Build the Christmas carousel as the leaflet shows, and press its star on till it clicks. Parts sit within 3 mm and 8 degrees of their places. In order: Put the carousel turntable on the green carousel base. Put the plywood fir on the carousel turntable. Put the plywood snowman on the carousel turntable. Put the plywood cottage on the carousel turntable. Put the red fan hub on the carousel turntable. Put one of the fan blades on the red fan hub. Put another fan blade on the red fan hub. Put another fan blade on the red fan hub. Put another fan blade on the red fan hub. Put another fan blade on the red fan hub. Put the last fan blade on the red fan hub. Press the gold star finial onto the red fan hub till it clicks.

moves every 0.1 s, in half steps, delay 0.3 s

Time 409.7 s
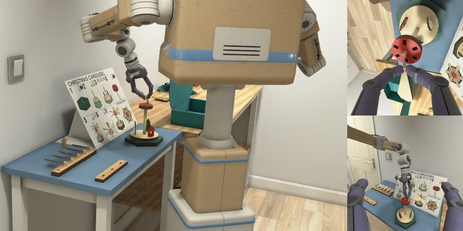C516 R543556754402507480480502598126t500426646i500574647e642568725 L478620747538590523410531530001t500508646i500491646e431546682

L495502494
L497500495498500508500
L505498497490500520500
L511496503484500531500
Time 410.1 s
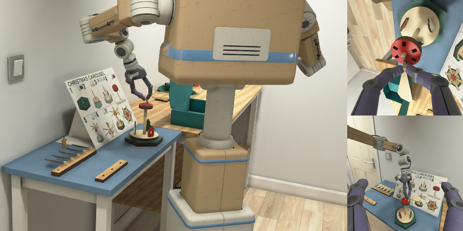C516 R543556754402507480480502598126t500426646i500574647e642568725 L477621747540589522410533528001t500508646i500491646e432546682

L513496504484500533500t500488494i500518491
L513498504484500533500e575462562
L511500503484500533500t500489494i500516492e587460559
L508502502488500528500t500489495e583472550
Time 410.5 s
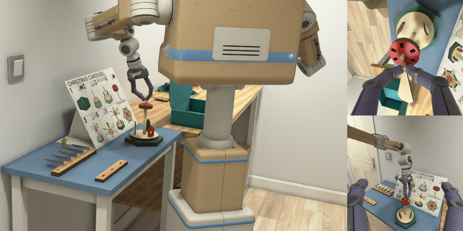C516 R543556753402507480480502598126t500426646i500574647e642568725 L477621747529594517407524527001t500508646i500491646e437544687

L506504500490500518500e566486530
L504504499495500509500
L501504496499500504500
hold
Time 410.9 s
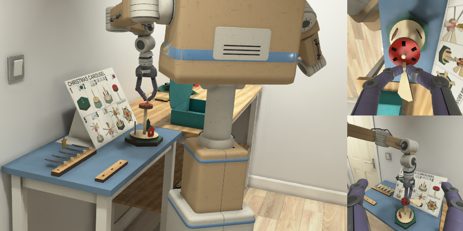C516 R543556754402507480480502598126t500426646i500574647e642567725 L479622748507600506403505525001t500508646i500491646e452537699

hold
hold
hold
hold
